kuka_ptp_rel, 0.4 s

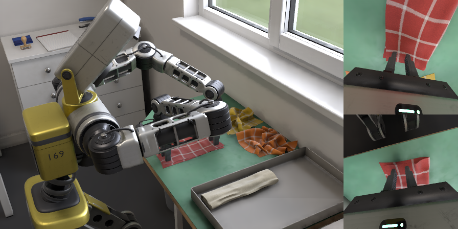R joints 97 11 -106 113 91 -74 102, 309 16 15, 0 0 -100, 1 100 0, 24. L joints 101 6 -118 69 110 -70 57, 509 16 15, 0 0 -100, 1 100 0, 24. Torso joints 297. Base. Camera -151 -1078 875, 35 79 -50, 90 -44 -5

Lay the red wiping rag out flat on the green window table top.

R: PTP_REL {A1 -0.01, A2 0.47, A3 -0.16, A4 0.85, A5 -0.30, A6 0.10, A7 0.41}
L: PTP_REL {A1 0.00, A2 -0.24, A3 0.08, A4 0.04, A5 -0.03, A6 -0.02, A7 0.30}
